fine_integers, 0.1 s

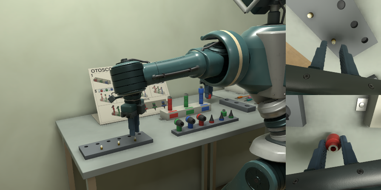R 563 -181 860, 1 -1 -100, -27 96 -1, 28. L 299 415 860, 0 0 -100, 62 -79 1, 26. Base. Camera -587 796 1248, 87 -42 -24, -44 -89 -5
56285,-18112,85992,-4252,31072,-163,2789,29917,41487,85957,29647,10220,31,2595,0,0,0

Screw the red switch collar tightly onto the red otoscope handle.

55519,-14458,89908,-6237,30820,-173,2190,29919,41499,85947,29646,10218,31,2595,6,-1,-1
